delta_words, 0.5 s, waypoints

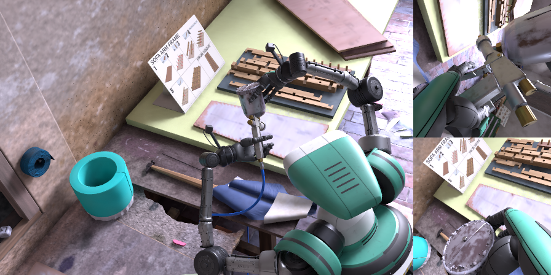R 35 1033 1203, -77 59 -24, 7 45 89, 76, tips 12 -14 122, 25 76 129, 4 77 126, -20 75 124, -40 59 112. L 82 1089 1041, 94 -34 5, -25 -77 -59, 85, tips 16 -44 122, 32 -139 101, 4 -149 103, -12 -47 114, -22 -44 102. Base. Camera 1445, -9 71 70, 99 12 0

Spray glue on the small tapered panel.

R left 87 up 11 near 32 tipaway 11 ccw 13 tipleft 8 close 15t503529505i498484498m500487497r503488497l509493499 L left 61 down 29 near 2 tipaway 11 ccw 13 tipleft 8 close 13t503482493i495499501m499497499r501503500l501503498 B500500500
